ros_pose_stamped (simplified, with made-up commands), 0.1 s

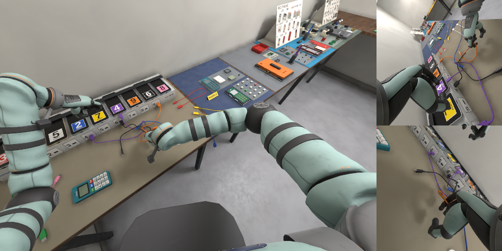R 447 87 781, 0 0 -100, 78 63 0, 13, tips 14 21 90, 14 57 91, 5 37 63. L 534 294 925, 15 10 -98, -56 83 0, 12, tips 14 -22 90, 14 -57 92, 5 -36 62. Base. Head -9 46. Camera 153 -11 1330, 57 -10 -82, -15 -99 2
right_pose: {position: {x: 0.4467, y: 0.0875, z: 0.7813}, orientation: {x: 0.432, y: 0.902, z: 0.000, w: 0.002}}
right_gripper: {position: 0.0133}
right_thumb: {thumb_x: 0.0142, thumb_y: 0.0211, thumb_z: 0.0902}
right_index: {index_x: 0.0143, index_y: 0.0570, index_z: 0.0913}
right_middle: {middle_x: 0.0053, middle_y: 0.0370, middle_z: 0.0629}
left_pose: {position: {x: 0.5343, y: 0.2940, z: 0.9253}, orientation: {x: -0.291, y: 0.953, z: 0.025, w: 0.084}}
left_gripper: {position: 0.0121}
left_thumb: {thumb_x: 0.0140, thumb_y: -0.0220, thumb_z: 0.0902}
left_index: {index_x: 0.0142, index_y: -0.0569, index_z: 0.0917}
left_middle: {middle_x: 0.0054, middle_y: -0.0365, middle_z: 0.0622}
base: {forward: 0.0000, left: 0.0000, turn_left: 0.000}
head: {pan: -0.149, tilt: 0.798}

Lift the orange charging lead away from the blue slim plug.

right_pose: {position: {x: 0.4441, y: 0.0874, z: 0.7784}, orientation: {x: 0.431, y: 0.902, z: 0.000, w: 0.001}}
right_gripper: {position: 0.0134}
right_index: {index_x: 0.0133, index_y: 0.0577, index_z: 0.0912}
right_middle: {middle_x: 0.0052, middle_y: 0.0361, middle_z: 0.0620}
left_pose: {position: {x: 0.5343, y: 0.2941, z: 0.9251}, orientation: {x: -0.291, y: 0.953, z: 0.025, w: 0.084}}
left_gripper: {position: 0.0118}
left_thumb: {thumb_x: 0.0139, thumb_y: -0.0218, thumb_z: 0.0903}
left_index: {index_x: 0.0138, index_y: -0.0570, index_z: 0.0917}
left_middle: {middle_x: 0.0054, middle_y: -0.0367, middle_z: 0.0622}
